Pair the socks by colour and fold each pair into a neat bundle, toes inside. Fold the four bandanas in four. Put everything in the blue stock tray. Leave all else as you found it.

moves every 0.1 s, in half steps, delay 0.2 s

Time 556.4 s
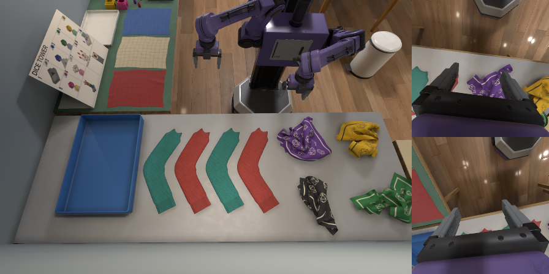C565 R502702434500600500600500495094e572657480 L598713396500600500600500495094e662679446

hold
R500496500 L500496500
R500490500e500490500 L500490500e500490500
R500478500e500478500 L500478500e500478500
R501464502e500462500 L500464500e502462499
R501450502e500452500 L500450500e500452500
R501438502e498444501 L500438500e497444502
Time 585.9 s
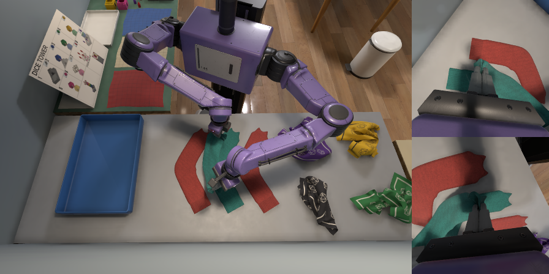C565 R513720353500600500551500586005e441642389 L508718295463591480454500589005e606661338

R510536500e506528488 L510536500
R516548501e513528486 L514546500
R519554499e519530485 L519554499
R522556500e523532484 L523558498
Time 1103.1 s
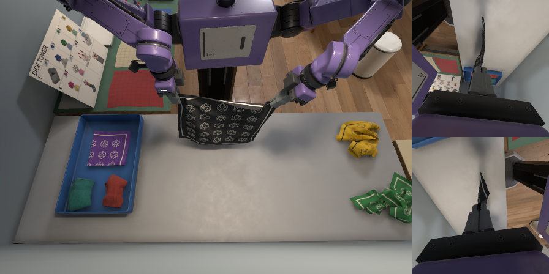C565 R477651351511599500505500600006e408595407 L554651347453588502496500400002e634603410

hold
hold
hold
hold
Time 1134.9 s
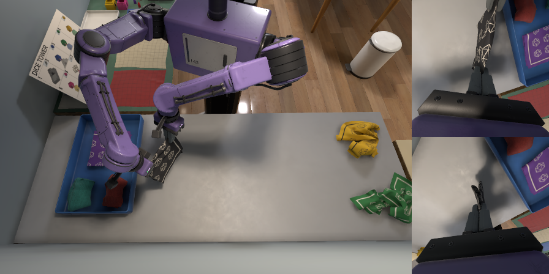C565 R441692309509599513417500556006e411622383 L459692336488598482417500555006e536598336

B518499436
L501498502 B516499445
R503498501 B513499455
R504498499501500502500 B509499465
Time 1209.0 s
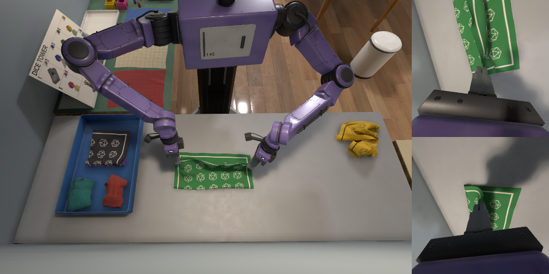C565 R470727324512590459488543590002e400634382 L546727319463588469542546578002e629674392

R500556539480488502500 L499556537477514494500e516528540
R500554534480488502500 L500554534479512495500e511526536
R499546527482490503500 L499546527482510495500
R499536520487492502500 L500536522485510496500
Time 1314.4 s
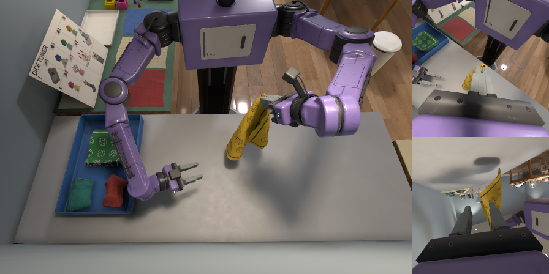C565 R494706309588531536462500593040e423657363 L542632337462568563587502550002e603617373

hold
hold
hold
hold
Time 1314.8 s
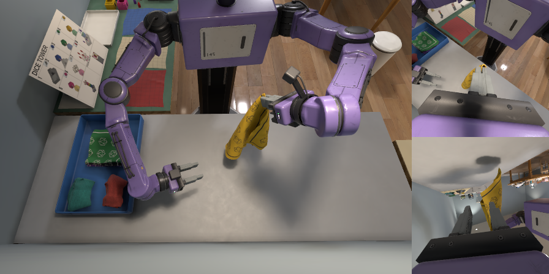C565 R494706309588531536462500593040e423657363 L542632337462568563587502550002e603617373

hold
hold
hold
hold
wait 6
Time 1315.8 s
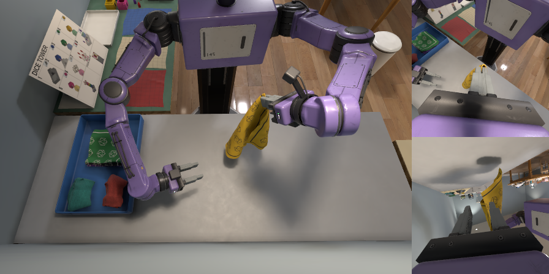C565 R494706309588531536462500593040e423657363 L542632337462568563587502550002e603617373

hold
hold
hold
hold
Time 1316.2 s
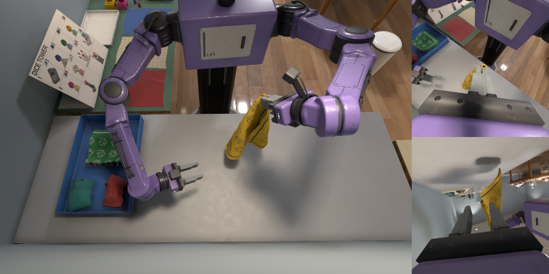C565 R494706309588531536462500593040e423657363 L542632337462568563587502550002e603617373

hold
hold
hold
hold
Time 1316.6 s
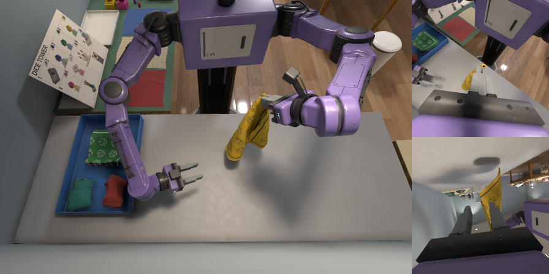C565 R494706309588531536462500593040e423657363 L542632337462568563587502550002e603617373

hold
L500500500499496498500
L501500497496490498500e514504503
L499500496494480495500
L499498491494474495500e528508509
L500498490493468493500
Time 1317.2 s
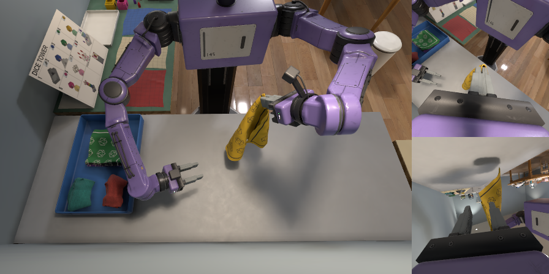C565 R494706309588531536462500593040e423657363 L542632337460570560584502553002e605618373

L499496488494464492500
L499498488493462490500
L499498488495462489500
L499498488496462491500
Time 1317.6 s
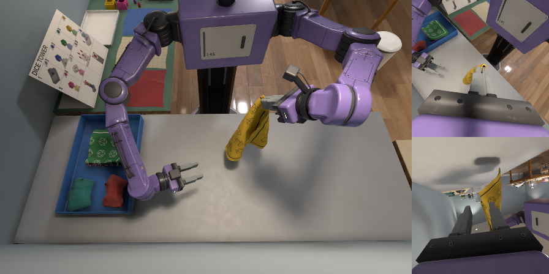C565 R494706309588531536462500593040e423657363 L542631335454574549573500568002e610620374

L499498488496462491500
L500498490499460491500
L500500490499460491500
L500498490500460490500
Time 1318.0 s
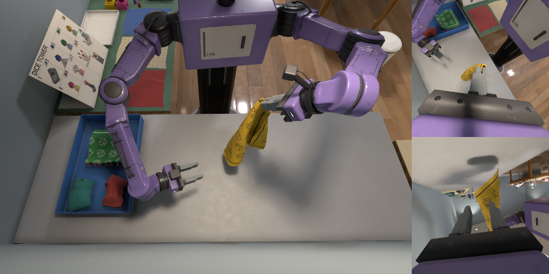C565 R494706309588531536462500593040e423657363 L542631333449578537557498582002e615622376

L500498490500462490500
L499498488500462490500
L499498488502460492500
L499500488503460491500
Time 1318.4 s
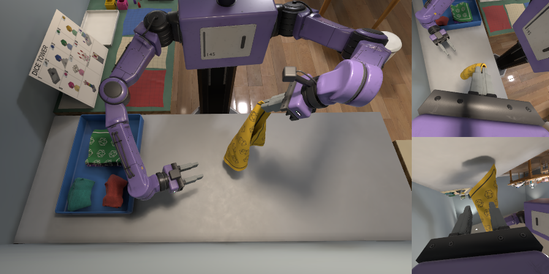C565 R494706309588531536462500593040e423657363 L542631332446580525537496593002e618623378

L500498490502460489500
L500498490501460487500
L500498490501458487500
L499498491501458487500
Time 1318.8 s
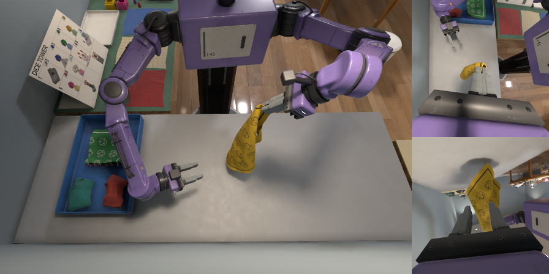C565 R494706309588531536462500593040e423657363 L542631330447583514515493599002e620622379

L499500491501458487500
L500500490501458487500
L500500490502458489500
L500498490504458488500
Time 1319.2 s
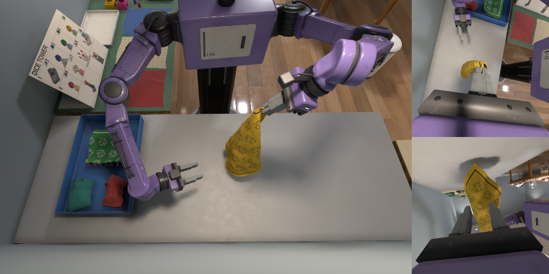C565 R494706309588531536462500593040e423657363 L541631328451587503491492599002e621621380

L500498493505458489500
L498498494506458488500
L498500494508458490500
L499500496510458490500
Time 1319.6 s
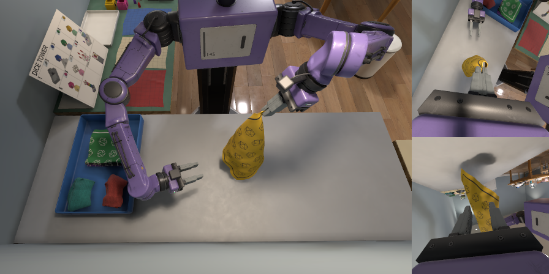C565 R494706309588531536462500593040e423657363 L542631327457590494467491594002e620619381

L499500496512458492500
L501498497510456493500
L501500497510456493500
L501500497509456492500
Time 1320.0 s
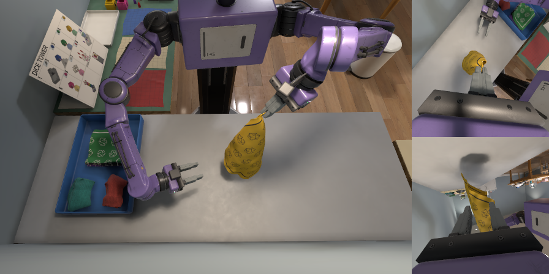C565 R494706309588531536462500593040e423657363 L541631326464593490445488583002e619616381

L501500497510456490500e484490494
L499498496509456492500
L499500498509456492500
L499500498509458492500
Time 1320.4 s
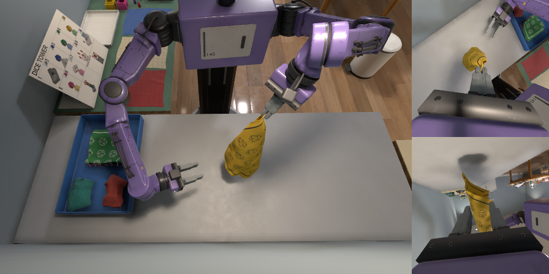C565 R494706309588531536462500593040e423657363 L541631325471595487426487566002e617614380

L500500500509460492500
L500498500507466493500
L500498500504474495500
L500498500503484498500
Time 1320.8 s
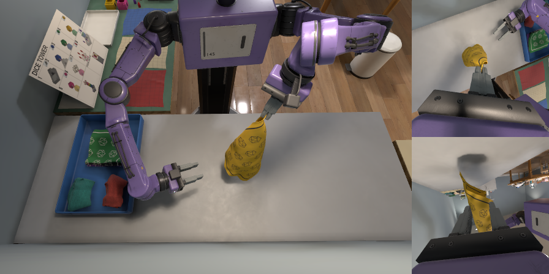C565 R494706309588531536462500593040e423657363 L541631325479597486412488546002e614612380

hold
hold
hold
L500500500
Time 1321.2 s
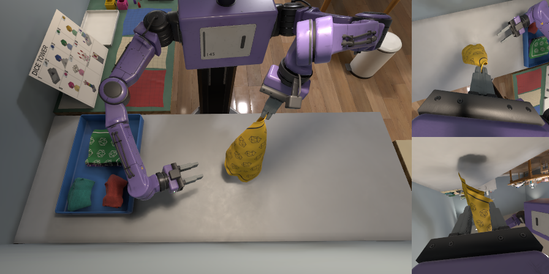C565 R494706309588531536462500593040e423657363 L541631325481597486409488540002e613611380

hold
hold
hold
hold
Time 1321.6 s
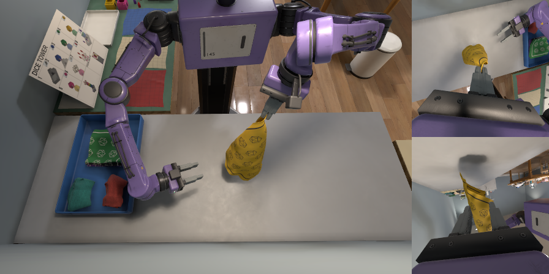C565 R494706309588531536462500593040e423657363 L541631325481597486409488540002e613611380

hold
hold
hold
hold
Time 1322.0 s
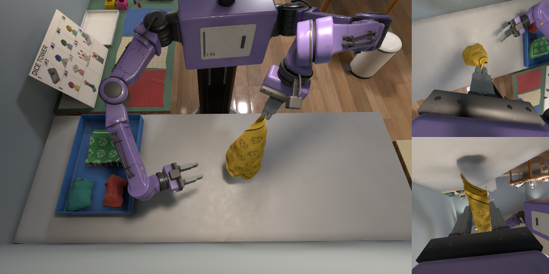C565 R494706309588531536462500593040e423657363 L541631325481597486409488540002e613611380

hold
hold
hold
hold
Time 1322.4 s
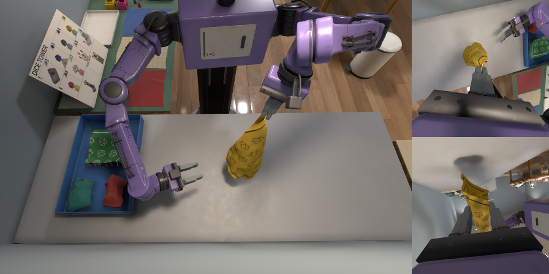C565 R494706309588531536462500593040e423657363 L541631325481597486409488540002e613611380

hold
hold
hold
hold
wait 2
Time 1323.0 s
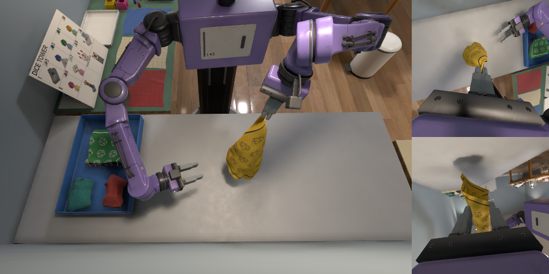C565 R494706309588531536462500593040e423657363 L541631325481597486409488540002e613611380

hold
hold
hold
hold
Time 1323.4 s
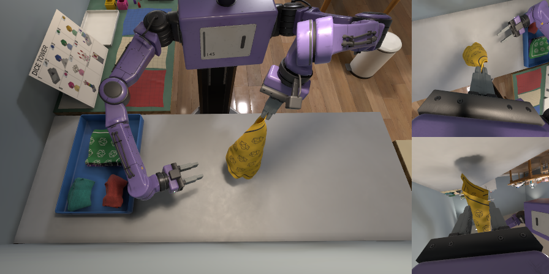C565 R494706309588531536462500593040e423657363 L541631325481597486409488540002e613611380

hold
hold
hold
hold
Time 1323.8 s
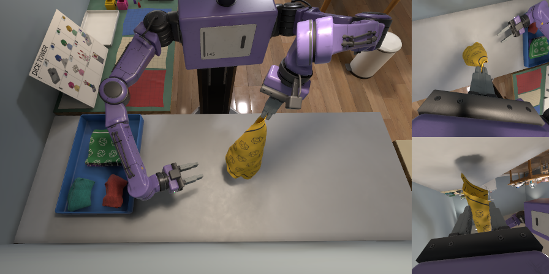C565 R494706309588531536462500593040e423657363 L541631325481597486409488540002e613611380

hold
hold
hold
hold
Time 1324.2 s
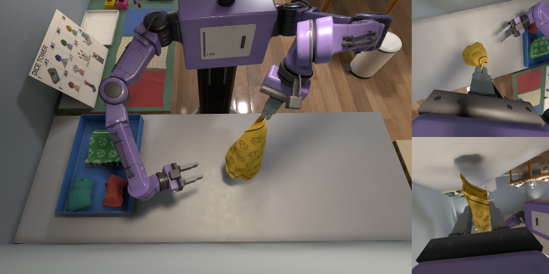C565 R494706309588531536462500593040e423657363 L541631325481597486409488540002e613611380

hold
hold
hold
hold
hold
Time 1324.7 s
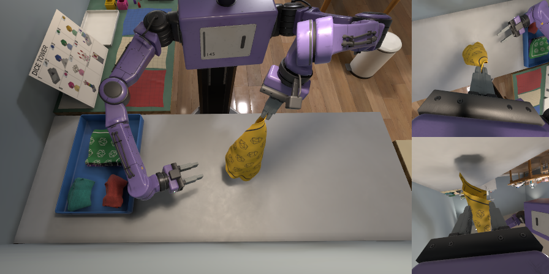C565 R494706309588531536462500593040e423657363 L541631325481597486409488540002e613611380

hold
hold
hold
hold
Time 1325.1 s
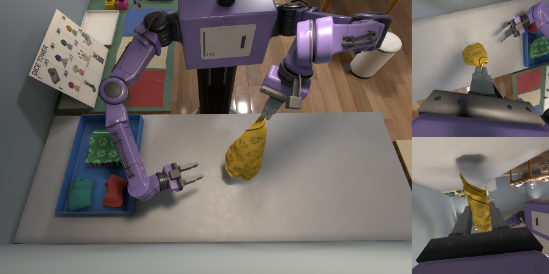C565 R494706309588531536462500593040e423657363 L541631325481597486409488540002e613611380

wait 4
L500500500499492498500
L500500500499486498500
L500500500499476498500
L500500500499470498500
L501500502497464499500
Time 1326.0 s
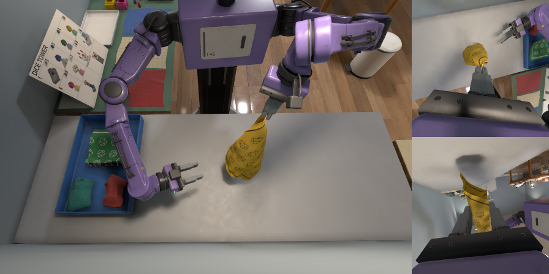C565 R494706309588531536462500593040e423657363 L541631325482597484407489534002e613611380

L499500503496460498500
L501498502496458498500
L500498500499456498500
L500498500499456498500
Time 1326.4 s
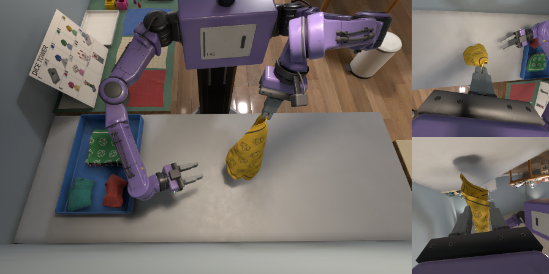C565 R494706309588531536462500593040e423657363 L541631325487597479402490514002e612610380

L498500501500456500500
L500500500497458499500
L500500500498458501500
L500498500498458501500
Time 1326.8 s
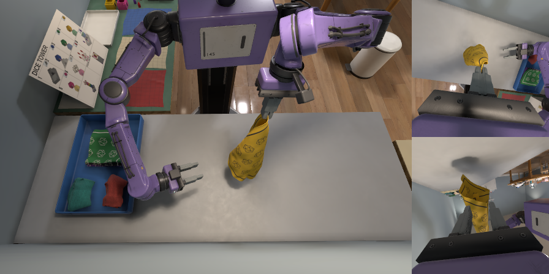C565 R494706309588531536462500593040e423657363 L541631325493597476401490489002e611609380

L500498500498456501500
L500500500498456501500
L500500500500456500500
L501500502500458500500
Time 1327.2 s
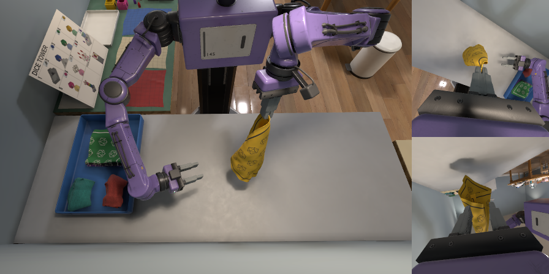C565 R494706309588531536462500593040e423657363 L541631325498597474407489466002e609608380

L501500502500458500500
L500500500498458501500
L498500501498456501500
L500498500500456500500
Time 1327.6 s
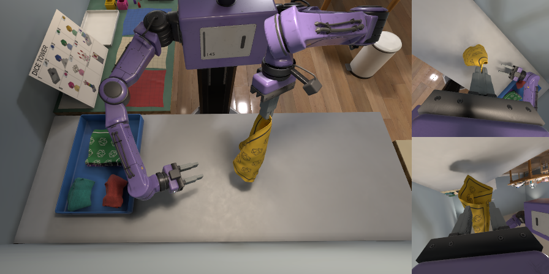C565 R494706309588531536462500593040e423657363 L541631325504597474417489445002e607606380

L500498500500458500500
L500500500500458500500
L500500500500458500500
L501500502502456499500
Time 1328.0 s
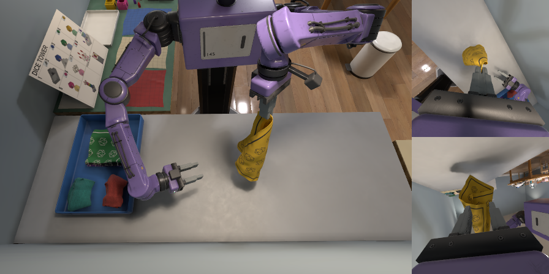C565 R494706309588531536462500593040e423657363 L541631325510597476433489427002e604605379

L501500502502456499500
L500498500502456499500
L498500501502458499500
L500500500502458499500
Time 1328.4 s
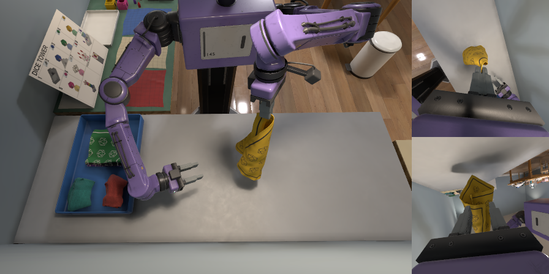C565 R494706309588531536462500593040e423657363 L541631325516597480453489412002e600603379

L500500500501462497500
L500498500501468497500
L501498502501476497500
L501500502502484499500
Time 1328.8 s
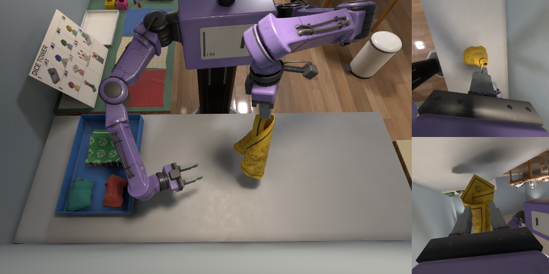C565 R494706309588531536462500593040e423657363 L541631325521597485473490404002e596602379

L501500502
hold
hold
hold
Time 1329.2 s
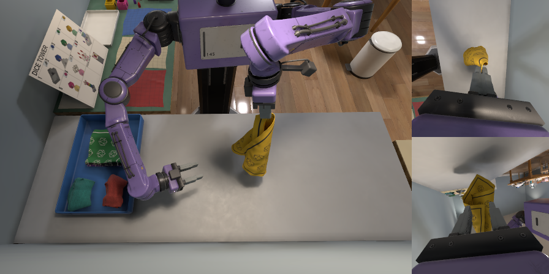C565 R494706309588531536462500593040e423657363 L541631325522597487480491402002e595602379

hold
hold
hold
hold
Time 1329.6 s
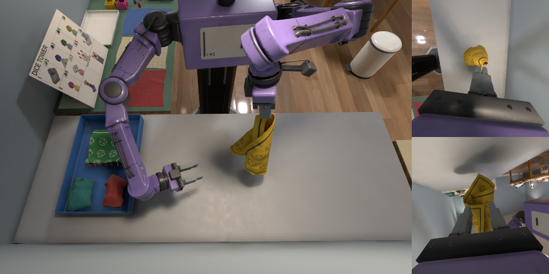C565 R494706309588531536462500593040e423657363 L541631325522597487480491402002e595602379

hold
hold
hold
hold
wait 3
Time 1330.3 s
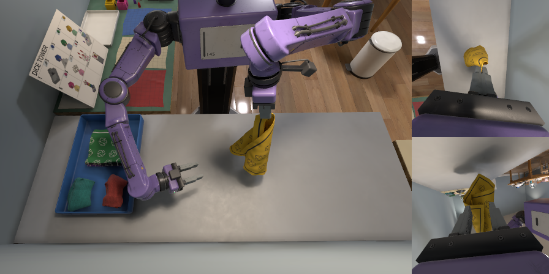C565 R494706309588531536462500593040e423657363 L541631325522597487480491402002e595602379

hold
hold
hold
hold
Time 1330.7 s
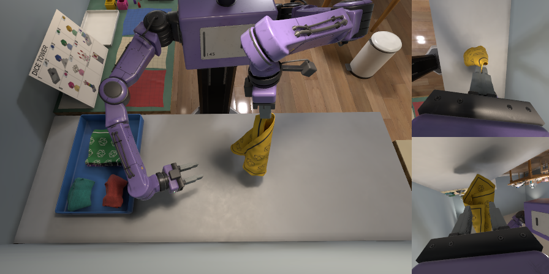C565 R494706309588531536462500593040e423657363 L541631325522597487480491402002e595602379

hold
hold
hold
hold
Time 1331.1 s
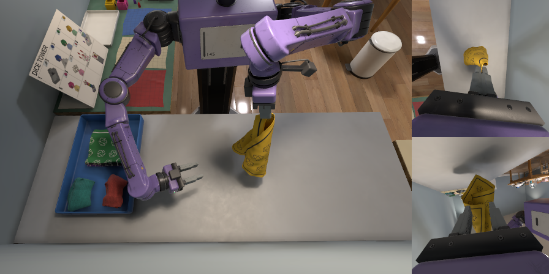C565 R494706309588531536462500593040e423657363 L541631325522597487480491402002e595602379

hold
hold
hold
hold
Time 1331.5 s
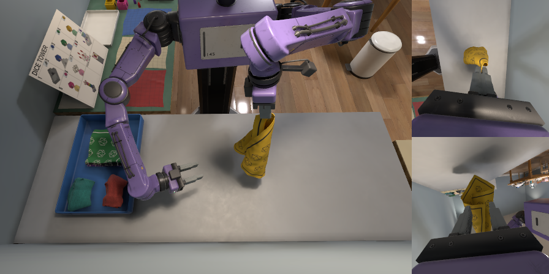C565 R494706309588531536462500593040e423657363 L541631325522597487480491402002e595602379

hold
hold
hold
hold
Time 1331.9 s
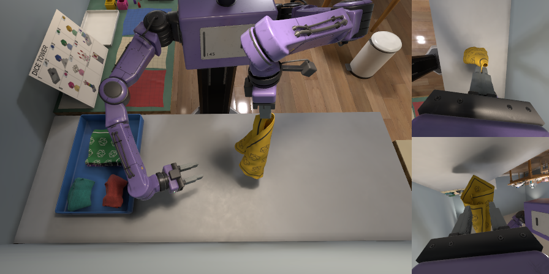C565 R494706309588531536462500593040e423657363 L541631325522597487480491402002e595602379

hold
hold
hold
hold
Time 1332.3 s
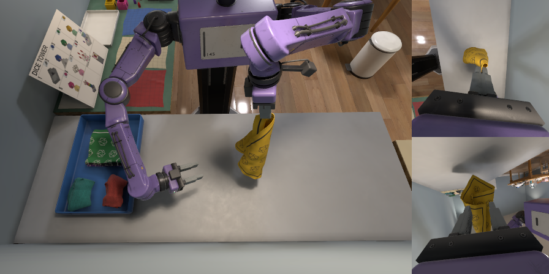C565 R494706309588531536462500593040e423657363 L541631325522597487480491402002e595602379

hold
hold
hold
hold
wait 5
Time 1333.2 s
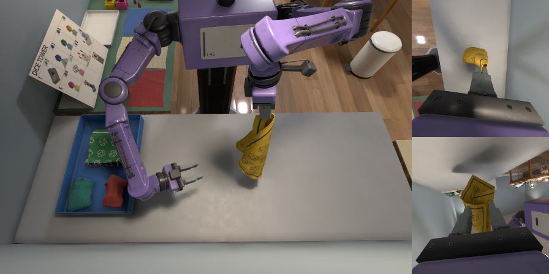C565 R494706309588531536462500593040e423657363 L541631325522597487480491402002e595602379

hold
hold
hold
hold
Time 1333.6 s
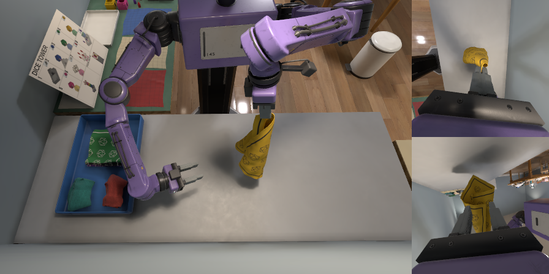C565 R494706309588531536462500593040e423657363 L541631325522597487480491402002e595602379

hold
hold
hold
hold
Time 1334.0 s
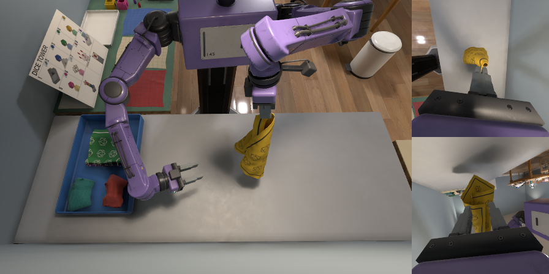C565 R494706309588531536462500593040e423657363 L541631325522597487480491402002e595602379

hold
hold
hold
hold
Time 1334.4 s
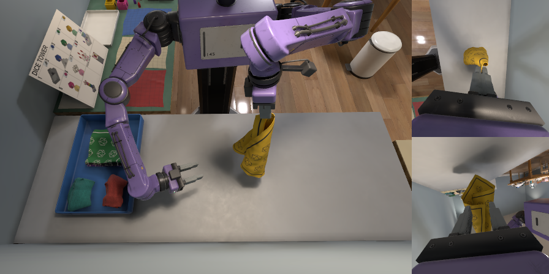C565 R494706309588531536462500593040e423657363 L541631325522597487480491402002e595602379

hold
hold
hold
hold
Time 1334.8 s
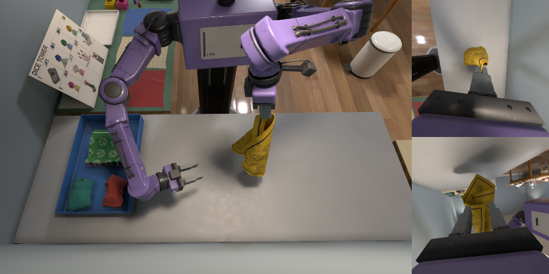C565 R494706309588531536462500593040e423657363 L541631325522597487480491402002e595602379

hold
hold
hold
hold
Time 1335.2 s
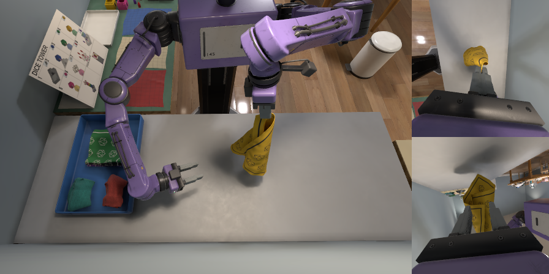C565 R494706309588531536462500593040e423657363 L541631325522597487480491402002e595602379

R501496504500504500500
R502494510500510500500
R505488518499516498500
R506484523499520498503
R508480526499524496500
R511478529499526496500
